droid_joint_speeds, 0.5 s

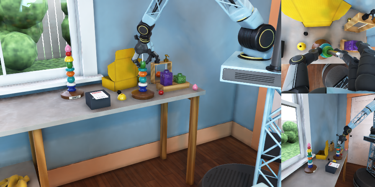R joints -50 42 -49 117 8 20 127, 699 3 222, 28 -40 -87, -56 -81 19, 36, tips 0 -31 176, 30 95 176, 0 28 178, -30 95 176. Torso joints 566. Camera -100 1554 666, 44 -83 -35, -89 -46 -1

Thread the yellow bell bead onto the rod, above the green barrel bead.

[-0.28, -0.33, -0.05, 0.24, -0.25, -0.01, -0.28, 0.53, 0.000, -0.035, 0.000, 0.000, 0.054, -0.033, 0.000, 0.037, 0.000, 0.000, 0.053, -0.033, 0.000]
